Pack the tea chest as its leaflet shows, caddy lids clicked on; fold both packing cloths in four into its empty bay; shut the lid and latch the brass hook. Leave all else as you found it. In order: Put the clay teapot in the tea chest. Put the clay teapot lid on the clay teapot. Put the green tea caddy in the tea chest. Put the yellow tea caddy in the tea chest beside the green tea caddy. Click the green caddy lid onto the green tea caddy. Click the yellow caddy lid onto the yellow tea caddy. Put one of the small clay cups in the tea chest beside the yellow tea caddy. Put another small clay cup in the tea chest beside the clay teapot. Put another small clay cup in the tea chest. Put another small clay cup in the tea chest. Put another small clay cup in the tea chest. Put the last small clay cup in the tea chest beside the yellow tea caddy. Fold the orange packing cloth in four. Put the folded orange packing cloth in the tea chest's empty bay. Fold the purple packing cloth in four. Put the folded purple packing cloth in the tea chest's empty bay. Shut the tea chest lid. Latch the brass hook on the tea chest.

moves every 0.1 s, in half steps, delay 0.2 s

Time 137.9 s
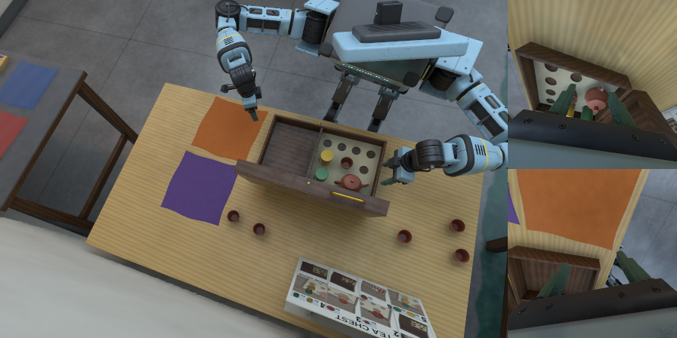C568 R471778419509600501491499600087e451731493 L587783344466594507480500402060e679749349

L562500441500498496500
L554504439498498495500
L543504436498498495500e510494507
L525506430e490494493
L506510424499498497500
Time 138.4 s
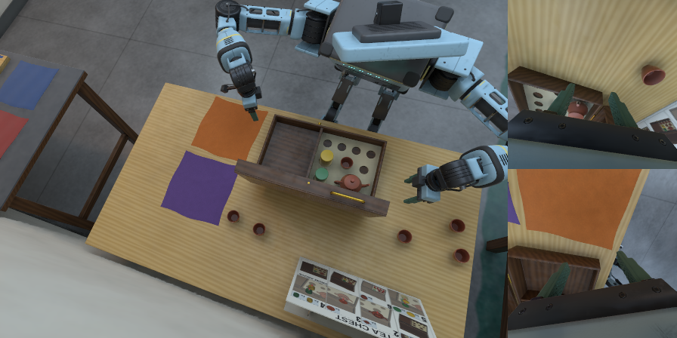C568 R471778419509600501491499600087e451731493 L604784327470595506481500402063e689749354

L490514421500498496503
L483512417
L480514418499498497500
L480518423
L483522437
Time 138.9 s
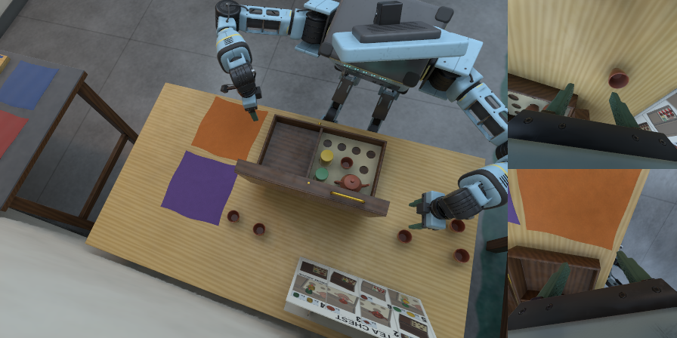C568 R471778419509600501491499600087e451731493 L604787306473596506482501402066e680749349

L488526455498498499500
L491524472
L494518484e487498494
L497510492
hold
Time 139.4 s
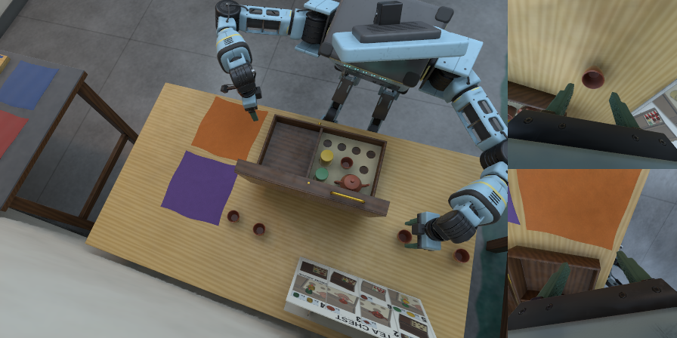C568 R471778419509600501491499600087e451731493 L600793292474596505483501401066e668751344

hold
hold
L501510503
L499518506501500498500
L499526506499502497500
L498530505
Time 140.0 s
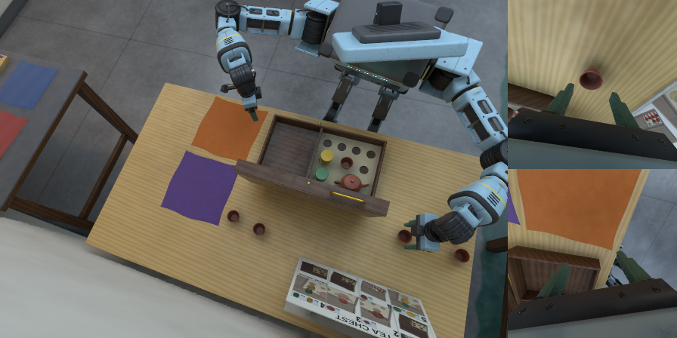C568 R471778419509600501491499600087e451731493 L600794292474596505484500401066e668751344

L501532503
L499528502500500500497
L497522501
L497516501
hold
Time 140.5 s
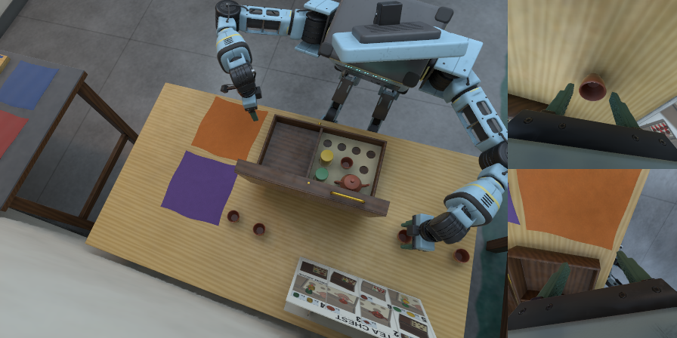C568 R471778419509600501491499600087e451731493 L600801293475597504483500402066e669754345

hold
L500500500500500500497
hold
L501500498500500500497
hold
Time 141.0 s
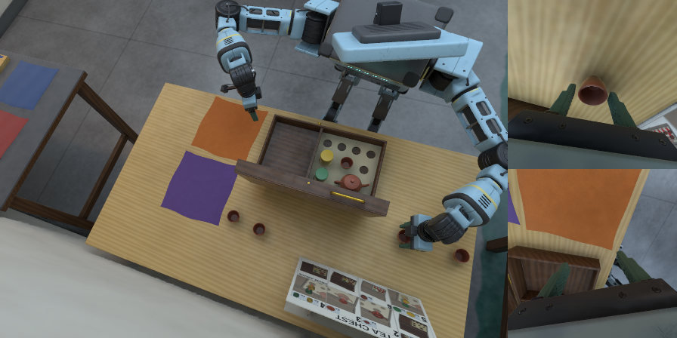C568 R471778419509600501491499600087e451731493 L600804293475597504483500402060e669755345

L500500500500500500497
hold
L500500500500500500497
hold
L500500500500500500497
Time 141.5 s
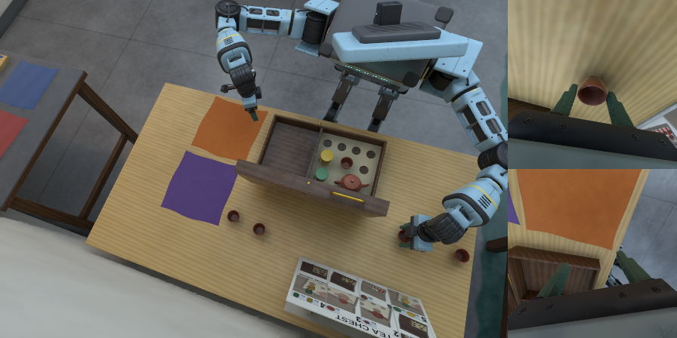C568 R471778419509600501491499600087e451731493 L600804293475597504483500402054e668755345

hold
L500500500500500500497
hold
L500500500500500500497
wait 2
L500492500500500500497
L500484500
L500470500
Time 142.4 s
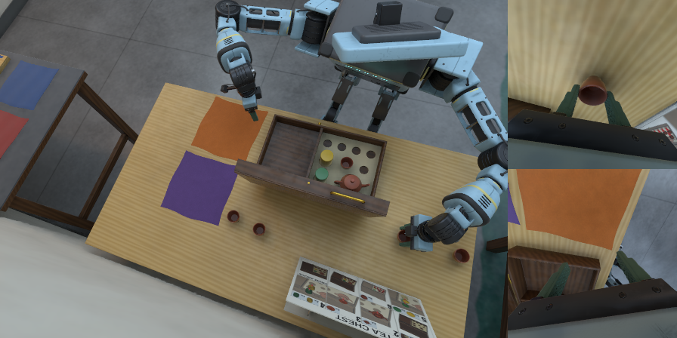C568 R471778419509600501491499600087e451731493 L600804293475597504483500402046e668755345

L501458503
L502452510
L506454520
L512464541e535484514
L516474560e548486520
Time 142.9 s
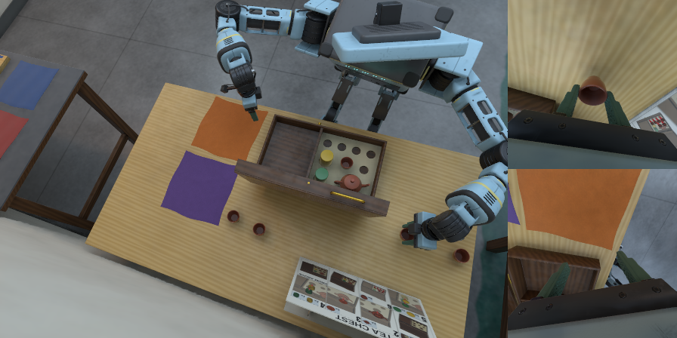C568 R471778419509600501491499600087e451731493 L600795294475597504483500402046e669752345

L520478573
L519480579
L518482581
L515484582500500500500
L504488579
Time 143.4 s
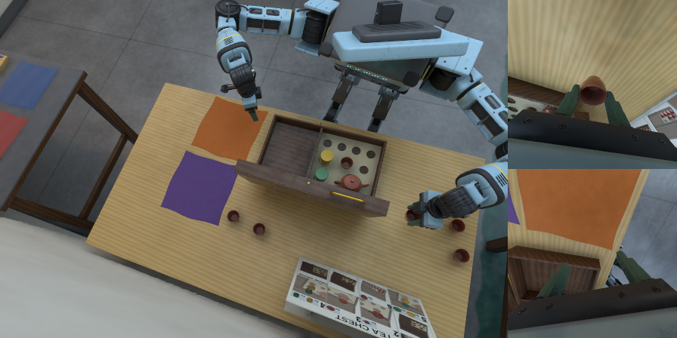C568 R471778419509600501491499600087e451731493 L604787311475597504483500402046e681749350

L487492576
L469496574
L458498573e483494490
L454500571e478492486
L453500569
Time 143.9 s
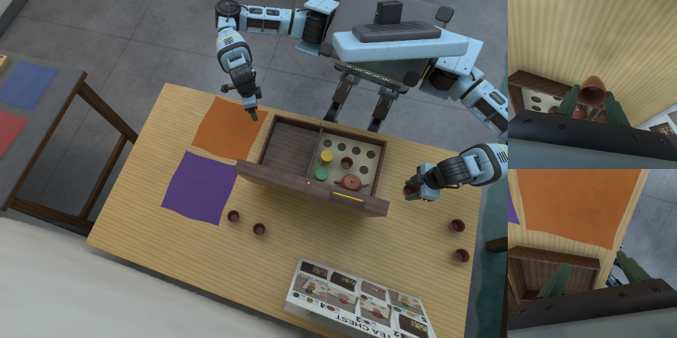C568 R471778419509600501491499600087e451731493 L604784330475597504483499401046e688749354

L448500566
L441500561
L435504551
L431506541
L437512533
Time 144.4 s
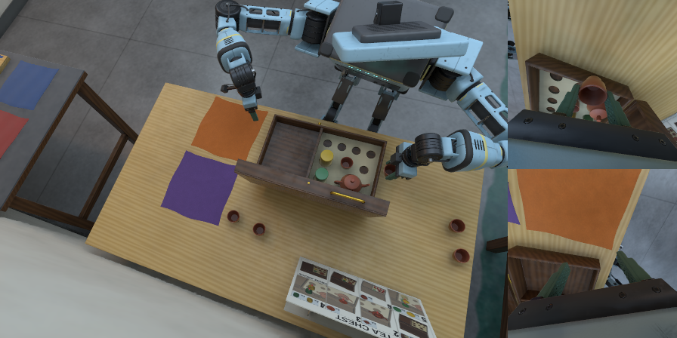C568 R471778419509600501491499600087e451731493 L589784351475597504483500401046e678748348

L448520527e448504483
L468528516
L486532507
L495534502
L497532501
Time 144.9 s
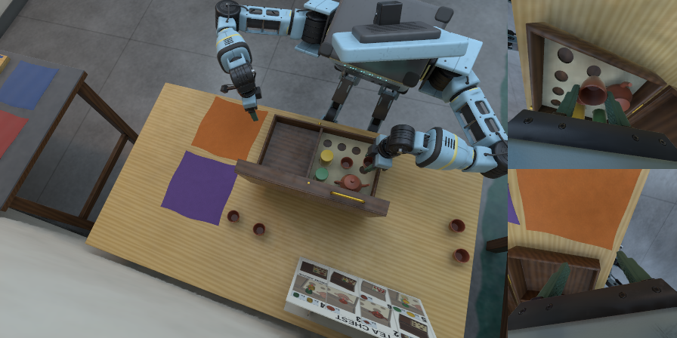C568 R471778419509600501491499600087e451731493 L574789359475597504483500402046e662750343

L500522500
L500514500
hold
hold
hold
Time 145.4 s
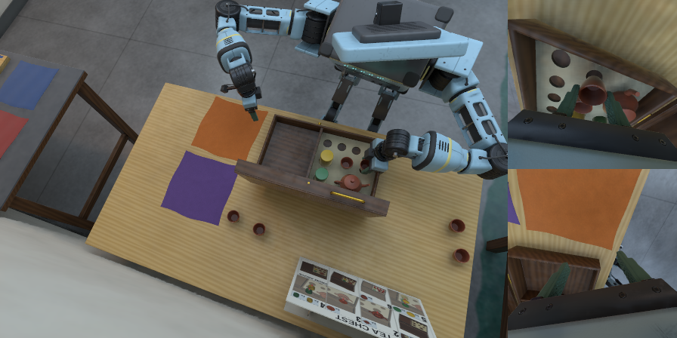C568 R471778419509600501491499600087e451731493 L573796359475597505483500402046e662754343

L500504500
L500510500
L501514498
L501514498
L502512501
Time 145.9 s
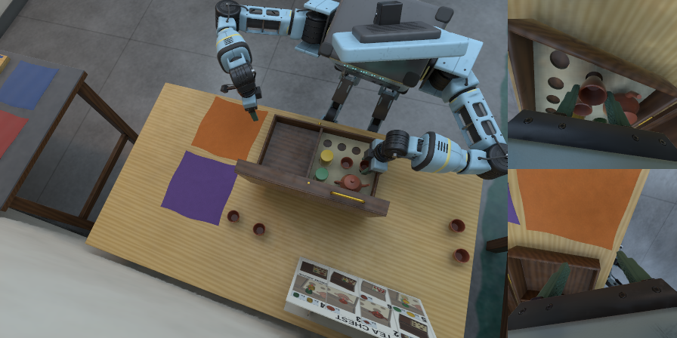C568 R471778419509600501491499600087e451731493 L573798359475597504482500402046e662754343

L500510500
L500506500
hold
hold
L500500500
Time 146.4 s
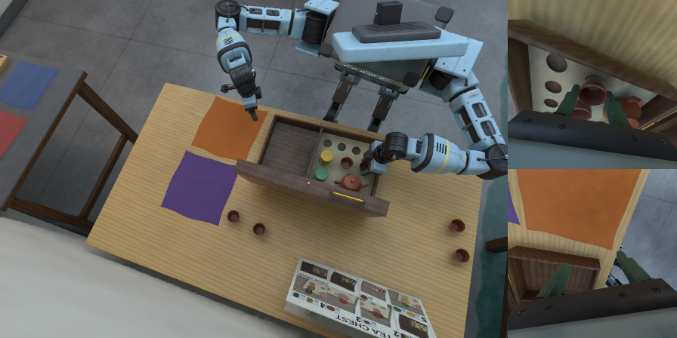C568 R471778419509600501491499600087e451731493 L574800359475597505482500402046e663756343

L500504500
L500506500
L500506500
L500506500
L500506500
L500508500
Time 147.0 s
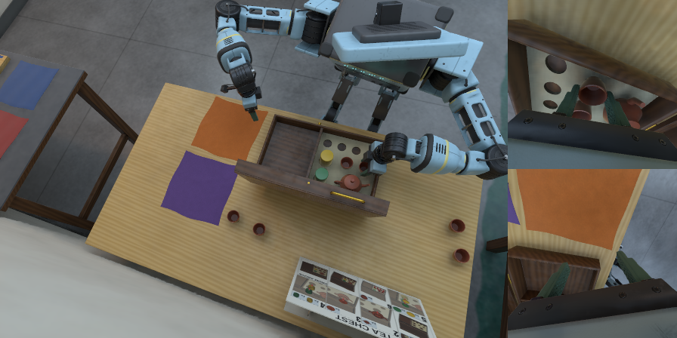C568 R471778419509600501491499600087e451731493 L574802359475597505482500402046e663756343

L500500500
hold
hold
hold
hold
hold
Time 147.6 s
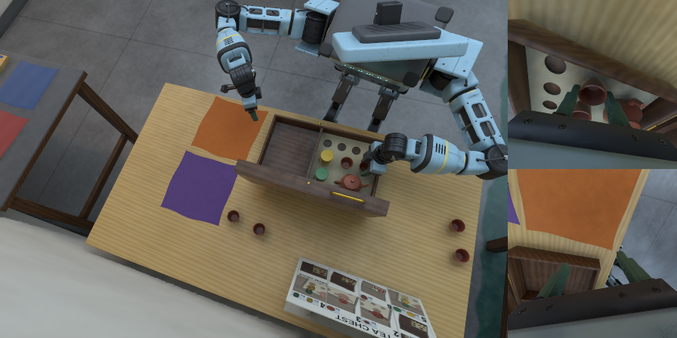C568 R471778419509600501491499600087e451731493 L574802359475597505482500402046e663757343

L500500500500500500507
hold
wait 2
L500496500
L503488499
L503476499
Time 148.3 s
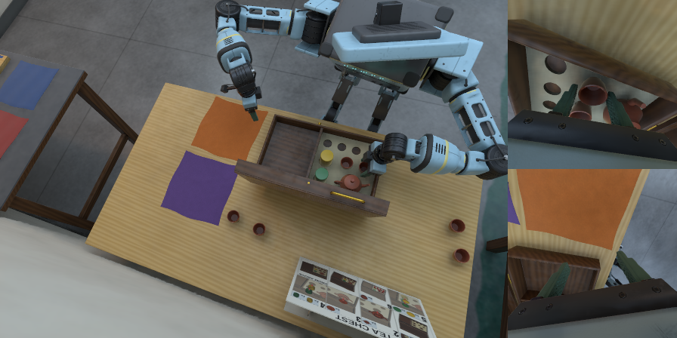C568 R471778419509600501491499600087e451731493 L574802359475597505482500402053e663757343

L505462498
L511454494
L520454489
L533458480499500497504
L551466466500500496500
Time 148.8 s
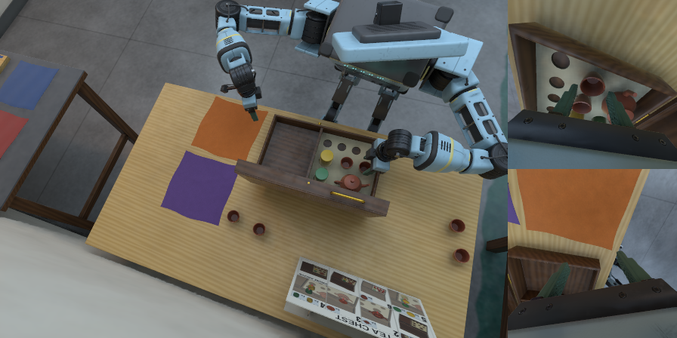C568 R471778419509600501491499600087e451731493 L574795359475597505483500402053e664753343

L563474454499502493500
L568482448499502493500
L566490442498502495503e553488524
L562498436500502496500e546490523
L558500430500500496500
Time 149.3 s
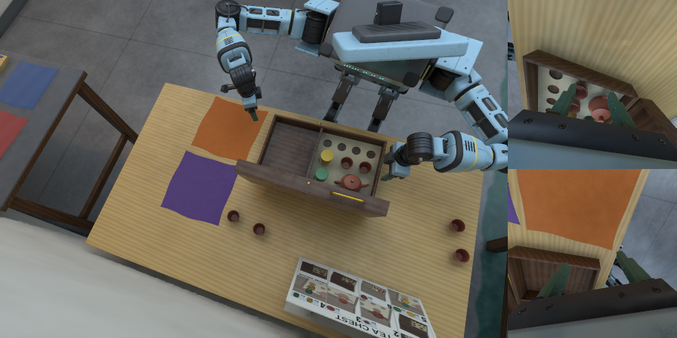C568 R471778419509600501491499600087e451731493 L589785349479598504482500402057e676749347

L558502430500500496500
L556504431498502495500
L556504431498502495500
L556504431498502495503
L557504429
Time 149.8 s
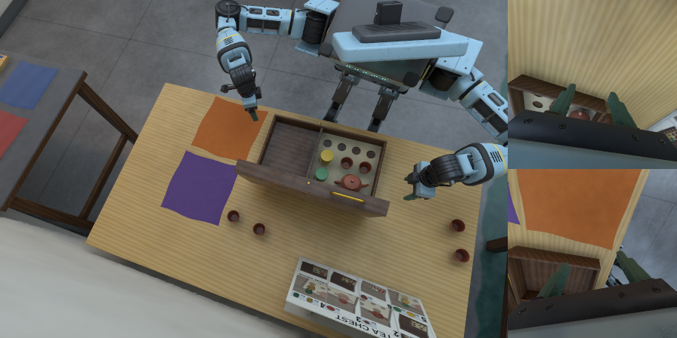C568 R471778419509600501491499600087e451731493 L605785330483598504480500402060e686748353

L557502429499500497500
L557502429500502496500e502494501
L557504429498502495500e498490499
L555504428
L554504430498502495503
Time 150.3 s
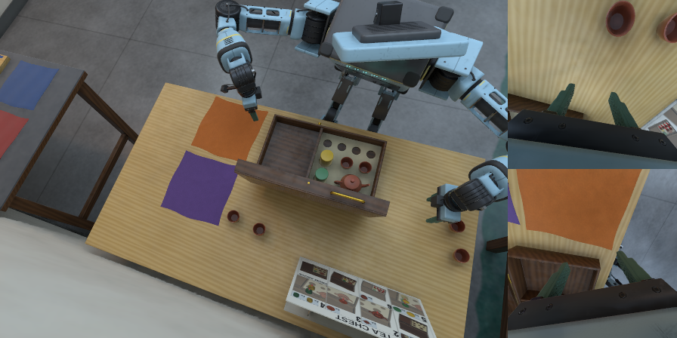C568 R471778419509600501491499600087e451731493 L621786310486599504478501402063e688748354

L556506431
L553504432498500495500
L547508436
L539512443499502497500
L529516452
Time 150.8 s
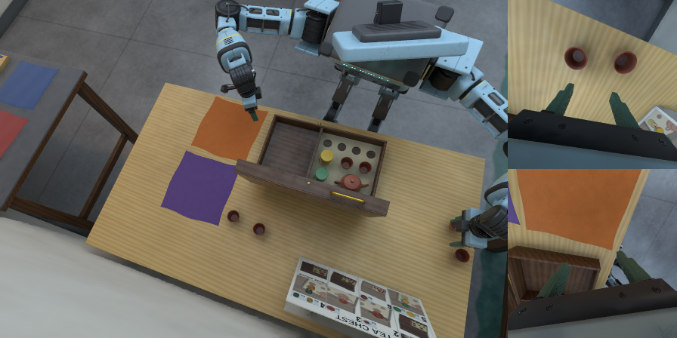C568 R471778419509600501491499600087e451731493 L635787293489599503477501403066e685747352

L520520461498500499500
L516522465
L511518472
L507512479
L505508489
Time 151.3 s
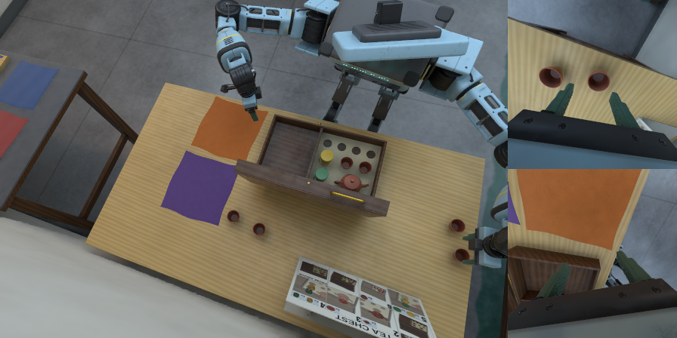C568 R471778419509600501491499600087e451731493 L645792278491600503476500403066e677748348

hold
L501502498
hold
hold
L497506503
L494514504
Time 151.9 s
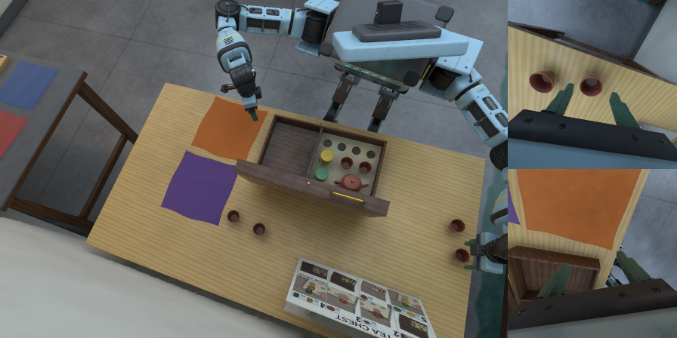C568 R471778419509600501491499600087e451731493 L646794275491600502477500403066e675748347

L495522502
L495528502500500500497
L497528503
L498526499
L500520500
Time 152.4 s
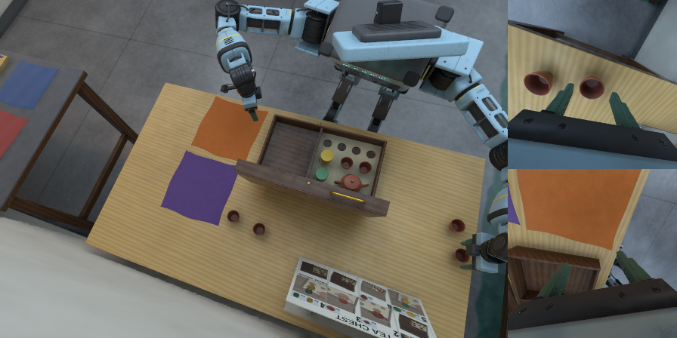C568 R471778419509600501491499600087e451731493 L645798276491600502476500403064e675750347

L500516500
hold
hold
L500500500500500500497
hold
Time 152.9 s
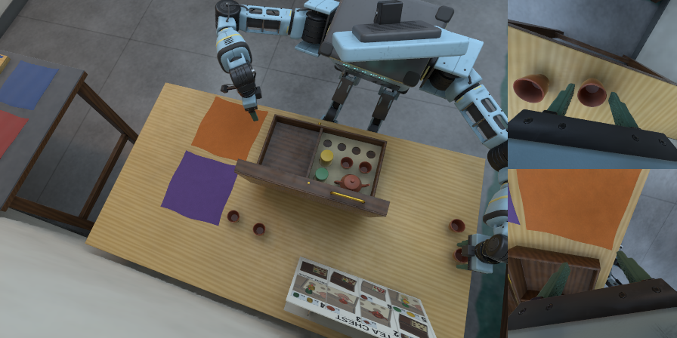C568 R471778419509600501491499600087e451731493 L645803276491600502476500403063e675753347

L500500500500500500497
hold
L500500500500500500497
hold
L500500500500500500497
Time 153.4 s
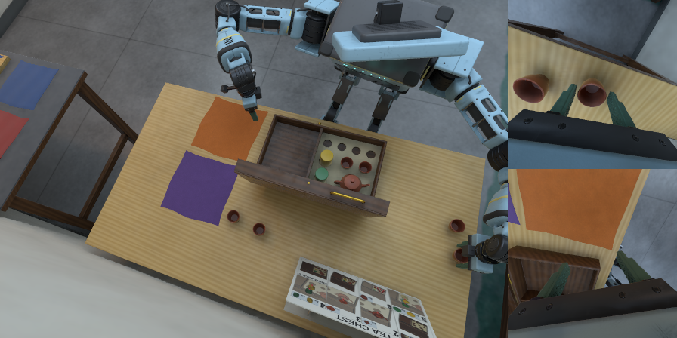C568 R471778419509600501491499600087e451731493 L645803276491600502476500403057e675753347

hold
L500500500500500500497
hold
L500500500500500500497
hold
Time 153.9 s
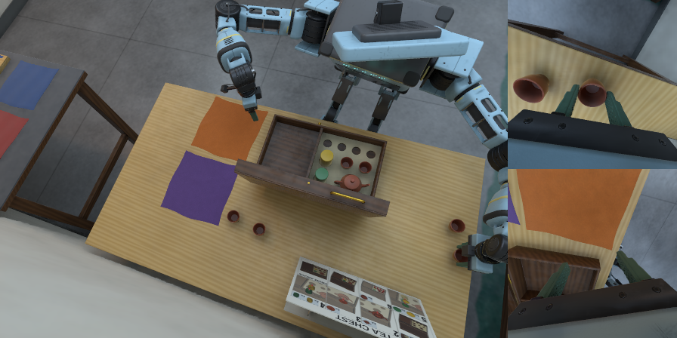C568 R471778419509600501491499600087e451731493 L645803276491600502476500403048e675753347

L500500500500500500497
hold
L500500500500500500497
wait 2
L500492500
L500482500e501486498
L500466500
L498456504
L495454511
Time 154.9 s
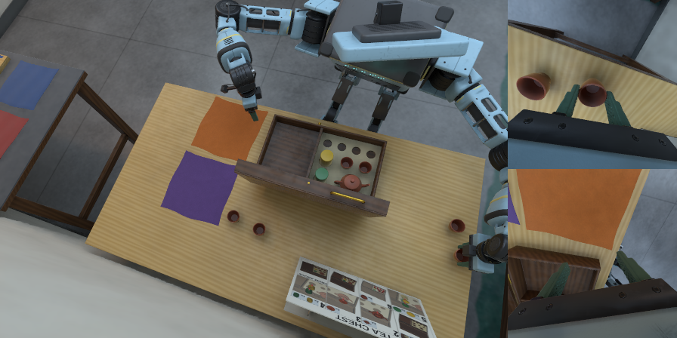C568 R471778419509600501491499600087e451731493 L645801276491600502476500403047e675751347

L490458522
L478470543
L466482559
L463488571
L459490576500500500500
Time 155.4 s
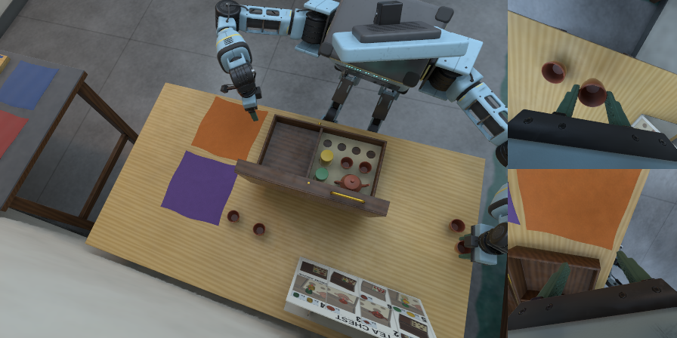C568 R471778419509600501491499600087e451731493 L641791283491600502477500403047e679748349

L458492578e531494519
L458492578
L458492578
L458492578
L458492578
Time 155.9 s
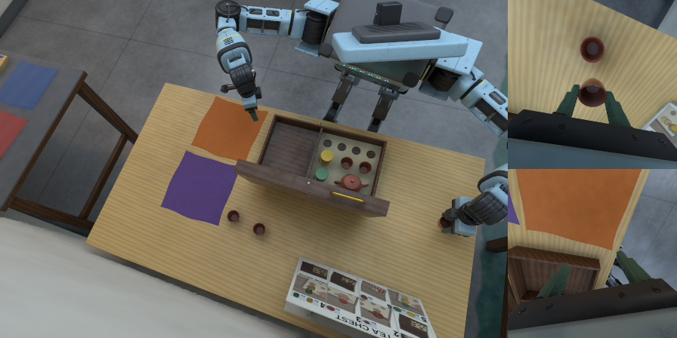C568 R471778419509600501491499600087e451732493 L629788304491600501477499403047e689748354

L457494579
L457494579
L458492578
L456492577
L456494577500500500500e487494490
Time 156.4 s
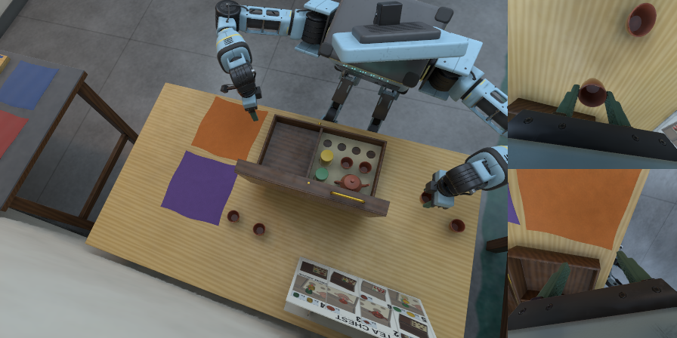C568 R471778419509600501491499600087e451731493 L618786325491600502477500403047e691748356

L454496576e478492486
L451498574e472498480
L450502572e462500476
L448504571e455502473
L446502570e447498471
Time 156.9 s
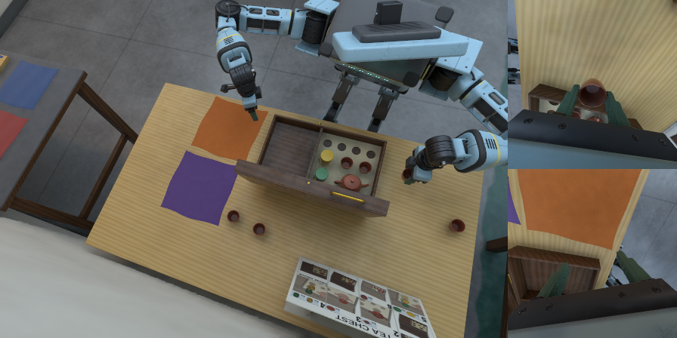C568 R471778419509600501491499600087e451731493 L605785346491600502477500403047e686747353

L447502568e438494472
L449502569
L449504569
L452508562
L460512550
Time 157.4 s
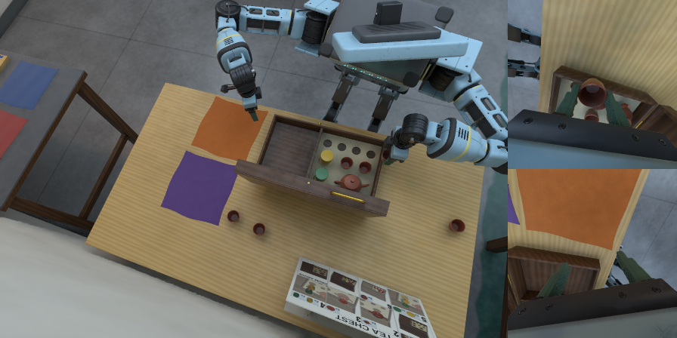C568 R471778419509600501491499600087e451731493 L591785366492600502477500403047e670746345

L474524532
L488534517
L496534505
L499532502
L500524500
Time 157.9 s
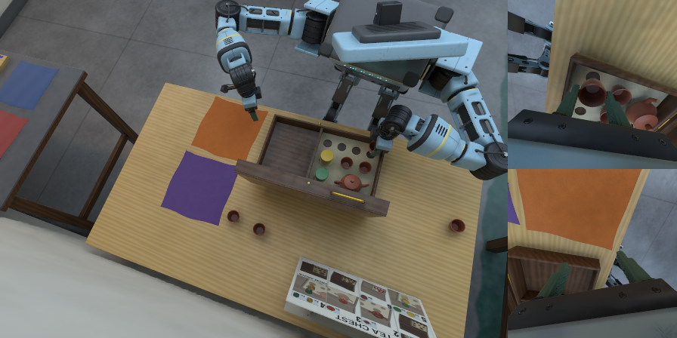C568 R471778419509600501491499600087e451731493 L583791375492600502477500403047e656749341

L500514500
L500506500
hold
hold
L500502500
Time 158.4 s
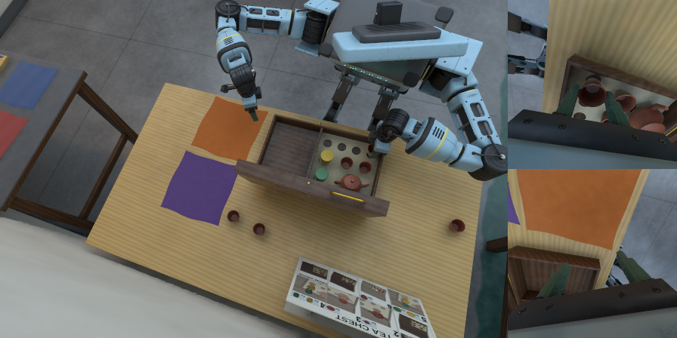C568 R471778419509600501491499600087e451731493 L583796376492600502476500403047e657752341

L500506500
L500508500
L501510498
L499510497
L498508499
L500508500
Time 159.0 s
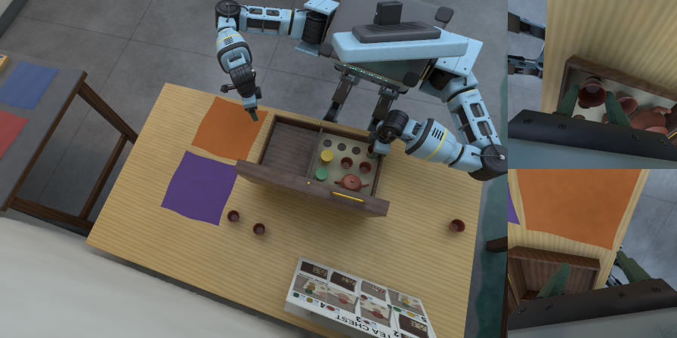C568 R471778419509600501491499600087e451731493 L584798375492600502476500403047e657753342

L500508500
L500508500
L500508500
L500508500
L500508500
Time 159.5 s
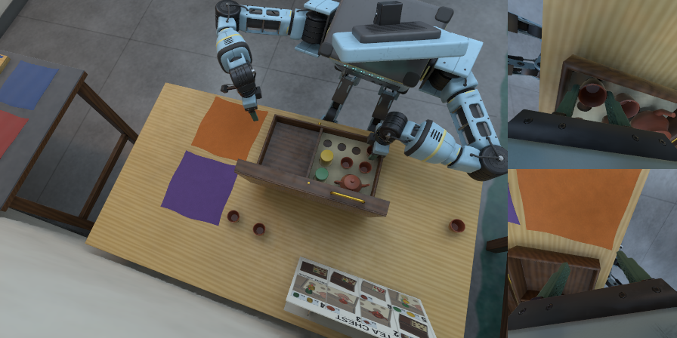C568 R471778419509600501491499600087e451731493 L583800375492600502476500403047e657754342

L500508500
L500500500
hold
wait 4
L500500500500500500505
hold
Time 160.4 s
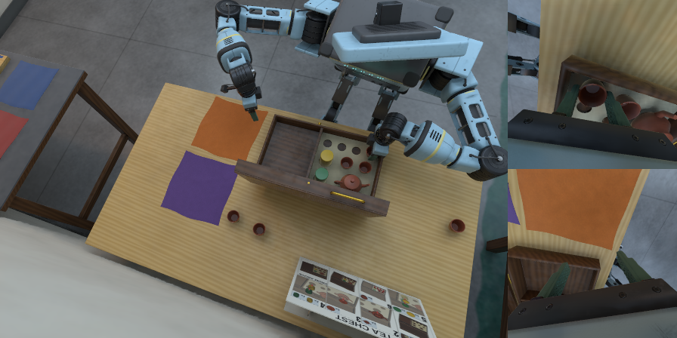C568 R471778419509600501491499600087e451731493 L583801375492600502476500403047e657755342

hold
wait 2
L500494500
L500484500
L503470499
L503458497
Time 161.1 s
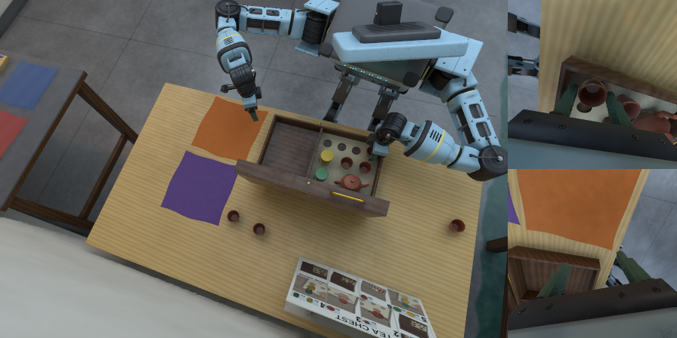C568 R471778419509600501491499600087e451731493 L583801375492600502476500403052e657755342

L509454491
L517456482500500500504
L533464467
L548472454500500500504
L558480445
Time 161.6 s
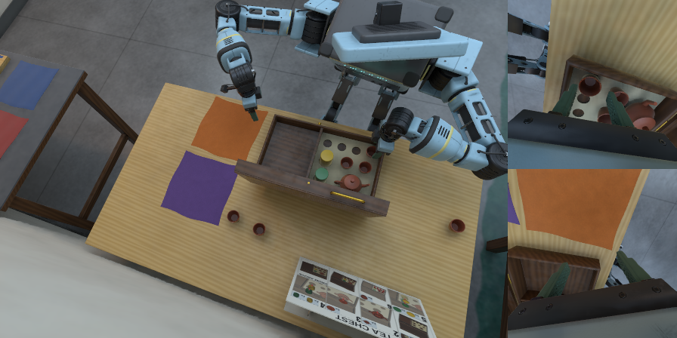C568 R471778419509600501491499600087e451731493 L585790373492600502476500403056e660750342

L561486440
L560492437
L561498433e571496537
L561502433e562494537
L560502435500500500503e554498536
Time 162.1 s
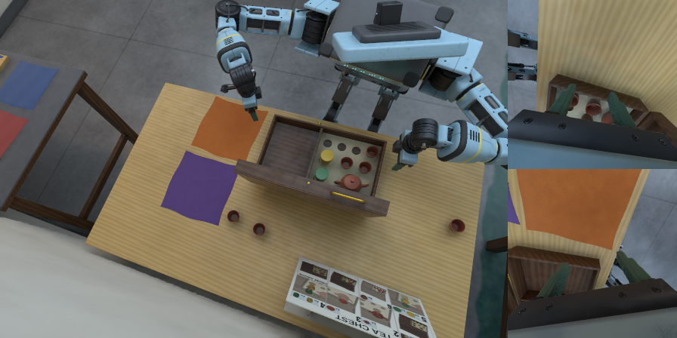C568 R471778419509600501491499600087e451731493 L600785358491600502476500403060e680748349

L559502434e547500532
L559504434e537496530
L559502434
L559504433
L559506433
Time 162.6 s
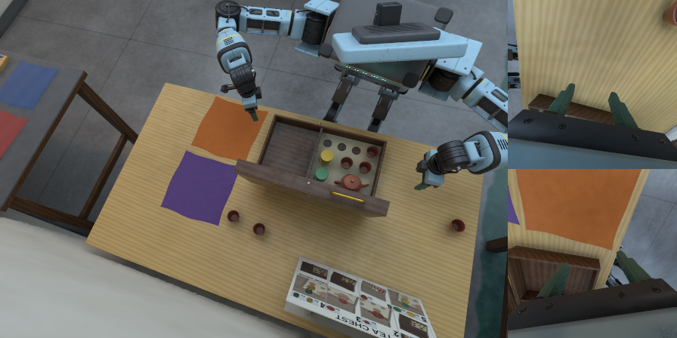C568 R471778419509600501491499600087e451731493 L617786339491600503476500403063e694747359

L559502434501500498503
L558502436
L556504435498500499500
L552506440
L545510446
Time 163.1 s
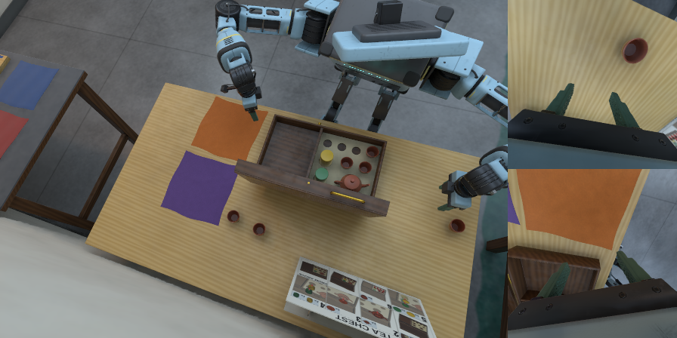C568 R471778419509600501491499600087e451731493 L633787321491600503476501403066e699747363

L535514452
L525518461500500500500
L520520465
L517520468
L513516477
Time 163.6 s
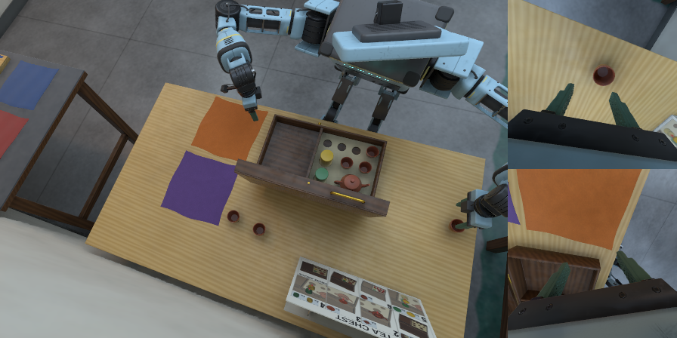C568 R471778419509600501491499600087e451731493 L644790307491600503476501403066e699748363

L507510484
L504504491
hold
hold
L499508502
